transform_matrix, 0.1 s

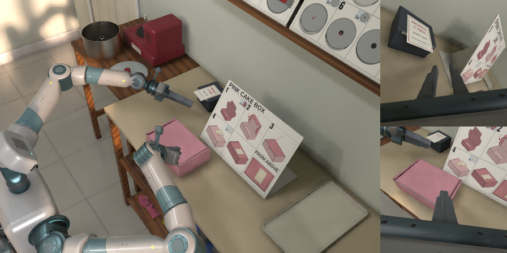R 609 -108 982, 67 35 -66, 47 -88 0, 0. L 849 146 911, 63 -68 -37, -20 -60 78, 29. Base. Camera 58 -981 2156, 40 57 -71, 82 -58 0
right matrix: 0.580 0.466 0.668 0.609 0.309 -0.885 0.349 -0.108 0.754 0.004 -0.657 0.982; gripper: 0.000
left matrix: 0.750 -0.197 0.631 0.849 0.418 -0.598 -0.683 0.146 0.512 0.777 -0.367 0.911; gripper: 0.029
base: 0.000 0.000 0.000

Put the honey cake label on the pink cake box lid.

right matrix: 0.580 0.465 0.669 0.609 0.310 -0.885 0.347 -0.108 0.754 0.006 -0.657 0.982
left matrix: 0.704 -0.027 0.710 0.856 0.596 -0.520 -0.611 0.163 0.386 0.854 -0.350 0.919
